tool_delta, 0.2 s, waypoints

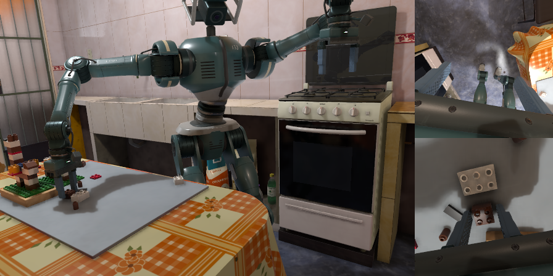R -490 381 956, 0 100 0, -36 0 -93, 43. L 402 37 972, 0 100 0, -93 0 -37, 110. Base. Camera 411, -1 23 97, 100 6 0

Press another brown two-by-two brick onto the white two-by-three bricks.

R500499500 L500500500 B500500500
